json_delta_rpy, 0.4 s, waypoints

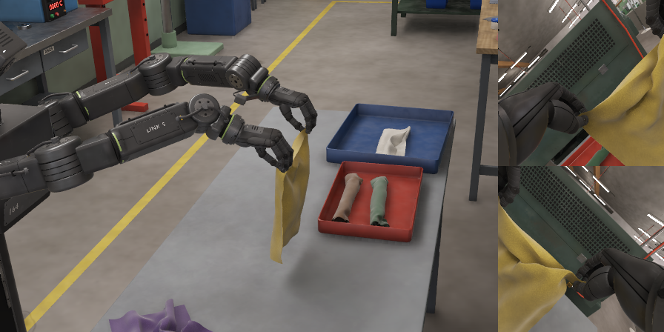R 742 56 1127, 39 7 -92, 90 17 40, 0, tips 14 38 102, 18 50 105, 3 50 105, -10 46 102, -23 48 92. L 742 260 1126, 39 -5 -92, -91 12 -40, 0, tips 13 -38 102, 17 -49 105, 3 -48 104, -11 -44 102, -23 -46 92. Base. Camera 1126 -1219 1757, -30 85 -43, 95 31 -5

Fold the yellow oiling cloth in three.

{"right": {"position": {"x": -18.8, "y": -0.3, "z": -31.8}, "rotation": {"roll": -0.3, "pitch": 1.4, "yaw": -0.2}, "thumb": {"thumb_x": 0.1, "thumb_y": 8.9, "thumb_z": -3.9}, "index": {"index_x": -0.5, "index_y": -6.9, "index_z": -2.3}, "middle": {"middle_x": 0.3, "middle_y": -2.9, "middle_z": -1.1}, "little": {"little_x": 0.1, "little_y": 0.0, "little_z": 0.0}}, "left": {"position": {"x": -18.1, "y": 0.4, "z": -32.3}, "rotation": {"roll": 0.0, "pitch": 1.6, "yaw": 0.0}, "thumb": {"thumb_x": 1.2, "thumb_y": -9.4, "thumb_z": -4.0}, "index": {"index_x": -0.4, "index_y": 8.2, "index_z": -3.0}, "middle": {"middle_x": 0.2, "middle_y": 2.1, "middle_z": -1.0}, "little": {"little_x": 0.0, "little_y": -0.5, "little_z": 0.0}}, "base": {"forward": 0.0, "left": -0.2, "turn_left": 0.0}}
